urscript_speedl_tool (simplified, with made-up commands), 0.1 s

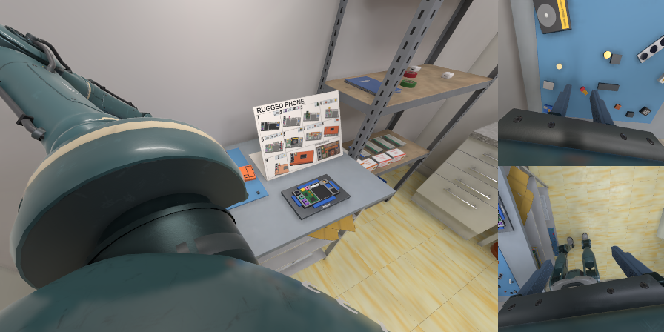R 322 193 -36, 0 100 0, 53 0 -85, 110. L -338 492 506, 1 100 0, 29 0 -96, 36. Base. Head 58 43. Camera 563, 0 68 73, 100 0 0

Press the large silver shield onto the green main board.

right: speedl(in_tool([0.000, 0.000, 0.000, 0.00, 0.00, 0.00]), a=5)
right: rq_move(0)
left: speedl(in_tool([-0.064, -0.163, 0.054, 0.00, 0.00, 0.00]), a=5)
left: rq_move(172)
set_base([0.000, 0.000, 0.00])
set_head([0.00, 0.00])
